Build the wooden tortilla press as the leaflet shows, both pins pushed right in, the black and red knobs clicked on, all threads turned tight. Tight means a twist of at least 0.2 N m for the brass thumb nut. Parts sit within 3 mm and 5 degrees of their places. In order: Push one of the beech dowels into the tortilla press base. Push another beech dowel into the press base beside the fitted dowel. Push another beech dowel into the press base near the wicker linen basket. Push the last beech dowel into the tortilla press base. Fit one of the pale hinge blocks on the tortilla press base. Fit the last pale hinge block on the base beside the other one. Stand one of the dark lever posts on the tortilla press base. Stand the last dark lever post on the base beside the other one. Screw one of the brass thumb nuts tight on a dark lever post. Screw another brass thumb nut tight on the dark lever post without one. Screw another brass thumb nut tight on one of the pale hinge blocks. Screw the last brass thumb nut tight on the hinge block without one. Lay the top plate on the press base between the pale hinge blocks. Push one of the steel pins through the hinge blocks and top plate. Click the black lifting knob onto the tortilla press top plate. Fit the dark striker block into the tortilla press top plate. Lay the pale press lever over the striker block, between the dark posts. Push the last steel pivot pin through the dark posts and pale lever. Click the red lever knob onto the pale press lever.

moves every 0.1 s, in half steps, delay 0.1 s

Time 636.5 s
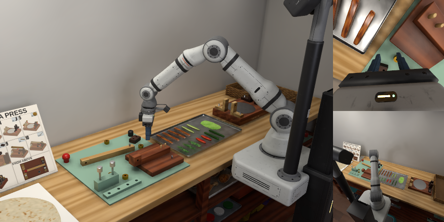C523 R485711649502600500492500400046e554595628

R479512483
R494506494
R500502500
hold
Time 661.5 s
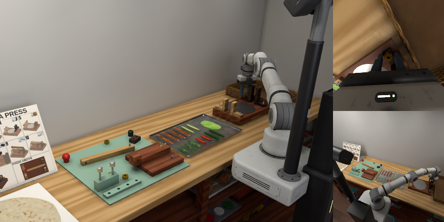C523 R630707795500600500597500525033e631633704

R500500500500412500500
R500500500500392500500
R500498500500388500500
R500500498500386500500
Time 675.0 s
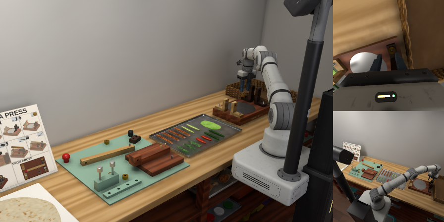C523 R627696791500600499585501552038e629621700

R425482400500480500500
R422486396500480500500
R422486396498480500500
R422486396498478500500
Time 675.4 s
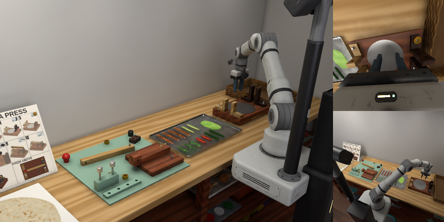C523 R612691771500600500577500564038e622596686

R423486398498478500500
R423486398498478500500
R423486398498480500500
R423486398500480502500
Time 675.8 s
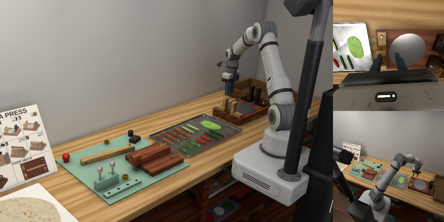C523 R595688748500600500565500576038e614581671

R423486398500478502500
R422486396498478500500
R423486398498480500500
R423486398498480500500
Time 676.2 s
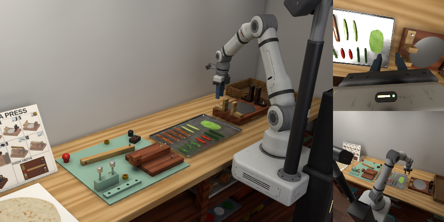C523 R578685726500600500552500585038e609572656

R421486398498480500500
R421486398500478500500
R421486398500478500500
R423488398498480500500
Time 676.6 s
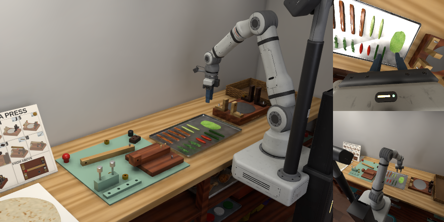C523 R561682703501600501538499592038e604567643

R423494400498480502500
R421502400498478502500
R421510398498478500500
R421518398498480500500
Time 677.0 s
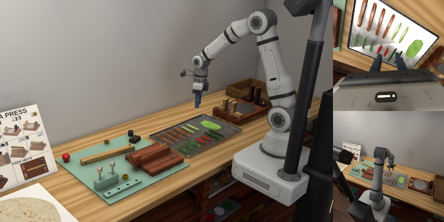C523 R545681681500600500523499597038e600565633

R421520398498480500500
R421520398498480500500
R421518398500480500500
R421520398500478500500
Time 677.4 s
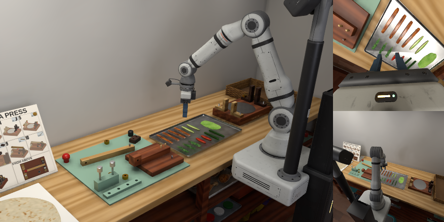C523 R528685659501600500508500600038e591566626

R419520398498478502500
R419520398498480502500
R421518398498480500500
R421518398498480500500
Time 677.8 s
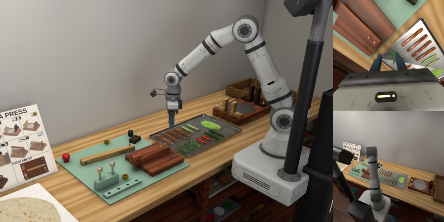C523 R512689637501600500492500600038e580570619

R421520398498478500500
R419520398500478502500
R421520398500480502500
R421520398498480500500
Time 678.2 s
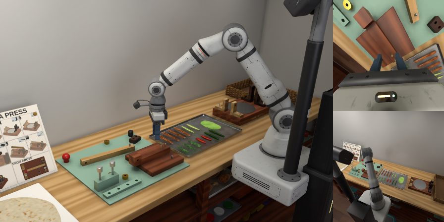C523 R495693614501600500476500597038e568578610

R421520398498480500500
R423520400500478500500
R427522404500478502500
R433528413498478502500
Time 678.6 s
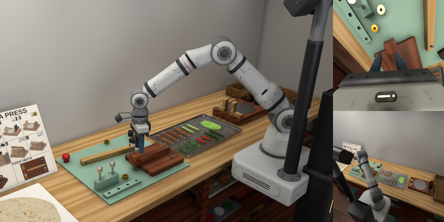C523 R478697592501600501461500592038e556589599

R451546438498474500500
R470562464500472500500
R487560485500476502500
R498546496498482502500
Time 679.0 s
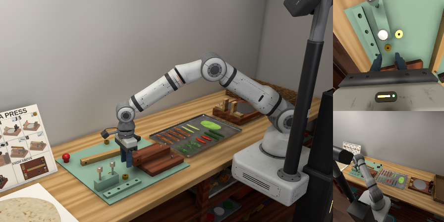C523 R467707578501600501444500583038e547603592

R500528502498490500500
R500514502
hold
hold
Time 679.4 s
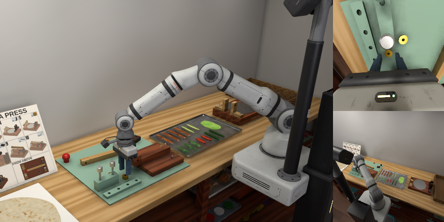C523 R467714578501600500437501578038e544607591

hold
hold
R500510500
R500522500
R500528500
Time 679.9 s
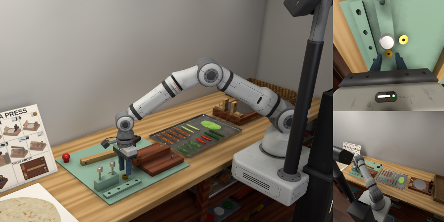C523 R467715578501600500437501578038e544607591

R500524500
R500514500
hold
R500500500
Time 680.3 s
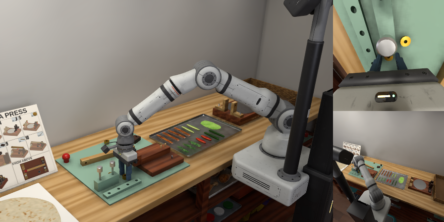C523 R467720578501600500437501578038e543610591

R500500500500500500462
hold
hold
hold
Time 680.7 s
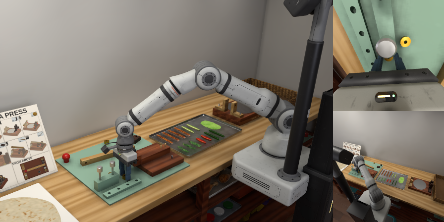C523 R467720578501600500437501578028e543610591

hold
hold
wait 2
R502476500
R502450502
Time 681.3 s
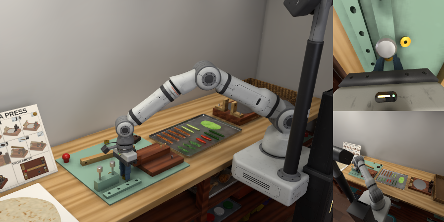C523 R467720578501600500437501578024e543610591

R502416502
R506396506500498500500
R525404525500488500500
R546426546500476500500
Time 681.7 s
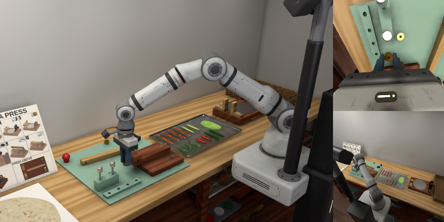C523 R468701579500600500436500577024e548601592

R566452569500466500500
R580470584500460500500
R589478589500458498500
R589478589502456498500
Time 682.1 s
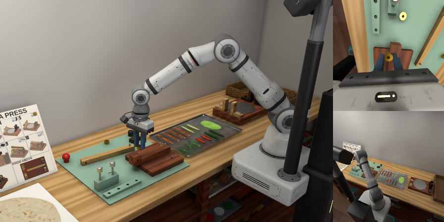C523 R483692594500600499418500557024e560585600

R589480589502456500500
R589480591500456500500
R589478591500456498500
R589478591502456498500
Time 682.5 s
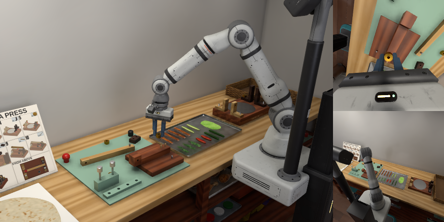C523 R502687614500600499404500527024e574573609

R589480589502456498500
R589480589502456500500
R587478592500456500500
R587478592500456498500
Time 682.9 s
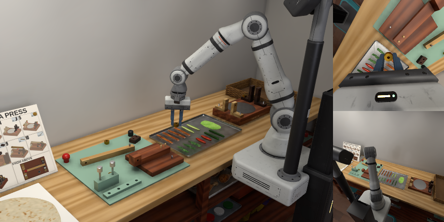C523 R522683633500600500400500494024e589565615

R589478591502456498500
R589480591502456498500
R589478591502456498500
R587478594502456498500
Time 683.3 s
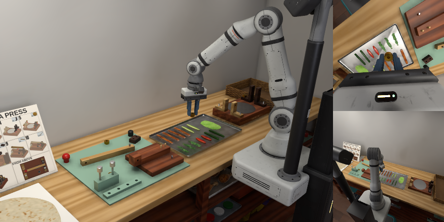C523 R541678653500600499407500462024e603561620

R589480593502456500500
R589484593500456500500
R589490593500456498500
R587498594502454498500
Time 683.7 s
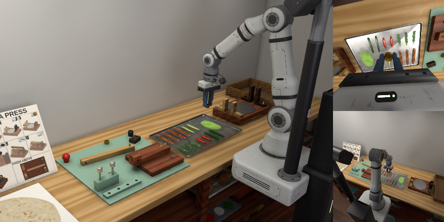C523 R560675672499600499425499434024e613559622

R589506593502454498500
R591510595502456498500
R591512595502456498500
R589514595502456498500
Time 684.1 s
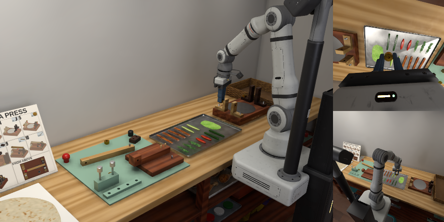C523 R579676692500600499451499413024e616560629

R589512593502456500500
R589512595500456500500
R591512595500456498500
R591512595502454498500
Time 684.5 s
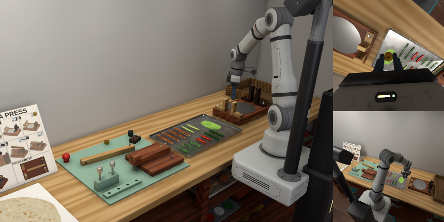C523 R598679712499600499482499402024e619563640

R591512595502454500500
R591512595502456500500
R591514595502456498500
R589514595500456498500
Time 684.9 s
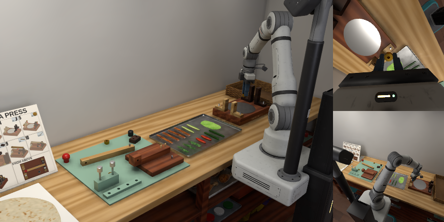C523 R618681732499600499516499401024e625569654

R589512593500456498500
R591512593502456500500
R591512593502456500500
R589514593502454500500
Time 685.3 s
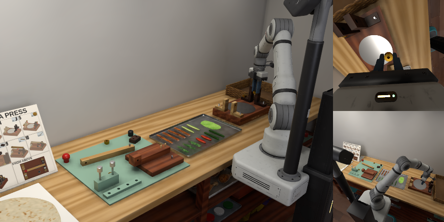C523 R637684752499600499548499412024e632578669

R580524584500452500500
R568534571500448500500
R542550546502444500500
R519562523502442500500
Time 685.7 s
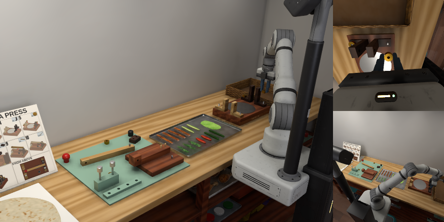C523 R653690768499600498577500436024e641593683

R506556508502456500500
R502540502502474500500
R500524500500488500500
R498512500
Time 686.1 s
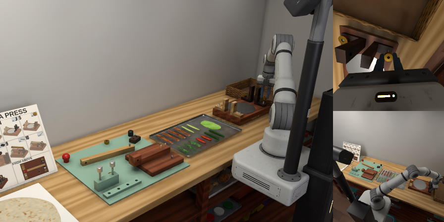C523 R654701770499600499591500460024e643599688

hold
hold
hold
R500502500502500500500
R500506502
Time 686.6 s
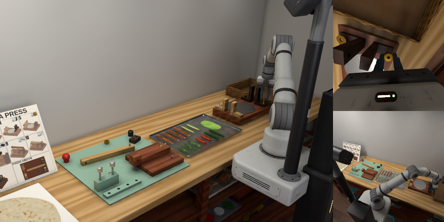C523 R654702770499600499592500460024e643600688

R500510500
R500512500
R500512500
R500508500502500498500
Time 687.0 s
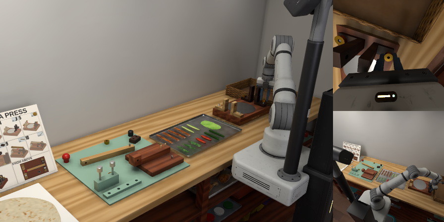C523 R654704770499600500592500460024e643601689

R500504500
R500500500500500500500
hold
hold
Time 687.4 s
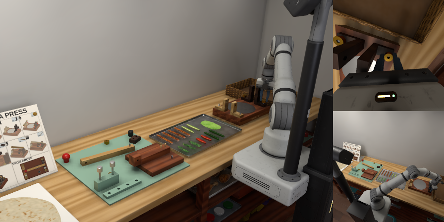C523 R654705770500600500592500460024e643601689

R500506500
R500510500
R500508500
R500506500500508500500
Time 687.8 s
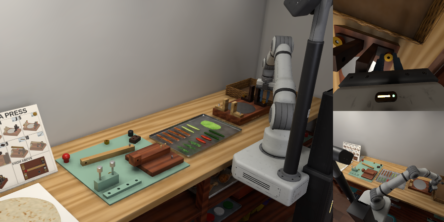C523 R654706770500600500592500460023e643602689

R500506500500550500500
R500506500500594502500
R500506500500614502500
R498506500500620502500
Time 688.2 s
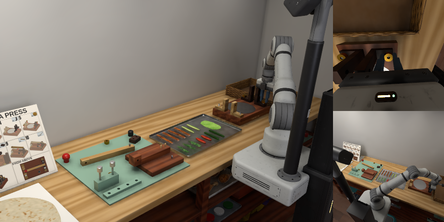C523 R654706770500600500564500423023e643602690

R498506500500620502500
R498506500500620502500
R498506500502620502500
R498506502502620502500
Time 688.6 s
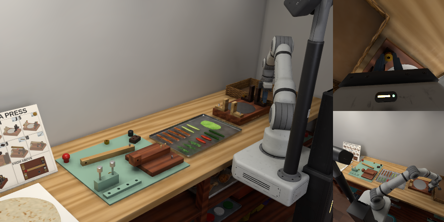C523 R654706770500600500481500402023e643602690

R498506502500620502500
R498506502500620502500
R498506502502620502500
R498506502502620502500
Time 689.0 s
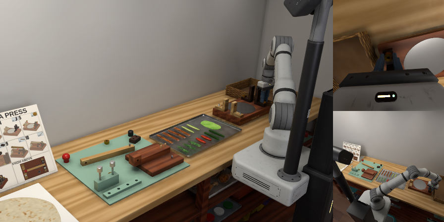C523 R654706770500600500412500453023e643602689

R500506504500620502500
R500506504500620502500
R500506504502620502500
R500506504502620502500
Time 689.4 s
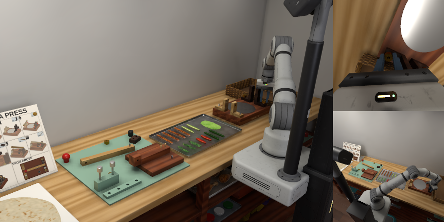C523 R654706770500600500408500538023e643602690

R502506504502620502500
R502506502502620502500
R502506502502620502500
R502504502500620502500
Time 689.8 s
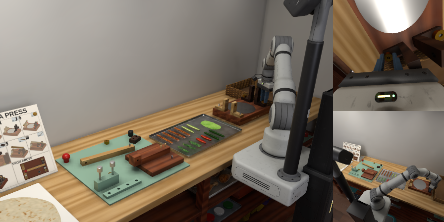C523 R654706770500600500471500596023e643602689

R502504502500620500500
R502504502502620500500
R502504500502620500500
R502504500500620502500
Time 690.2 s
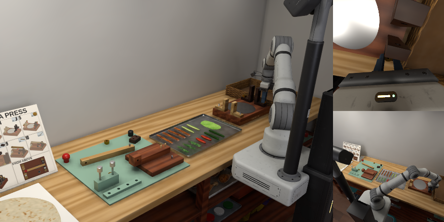C523 R654706770500600500556500583023e643602690

R502504500500620502500
R502504500500612500500
R502504500500572500500
hold
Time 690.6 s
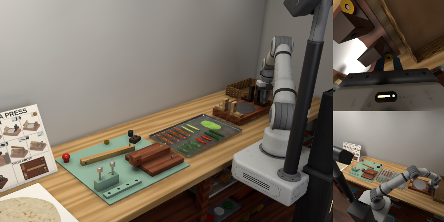C523 R654706770500600500599500515023e643602690

R500504500500506500500
hold
hold
R500502500500500500510
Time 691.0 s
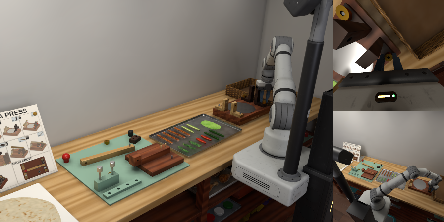C523 R654706770500600500600500510023e643602690

R500502500500492500500
R500500500500454500500
R500498498500412500500
R500498498500390500500
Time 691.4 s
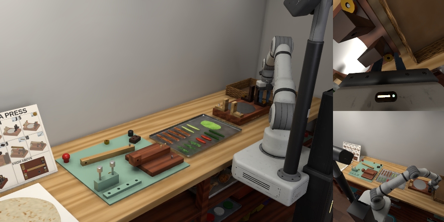C523 R654706770500600500594500533033e643602690

R500500500500388500500
R500500502500388500500
R500500500500386498500
R502500500500386498500
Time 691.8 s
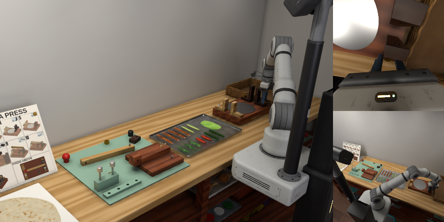C523 R654706770500600500538500592033e643602690

R500498500500388500500
R500500500500388500500
R500500500500388500500
R500500500500388500500
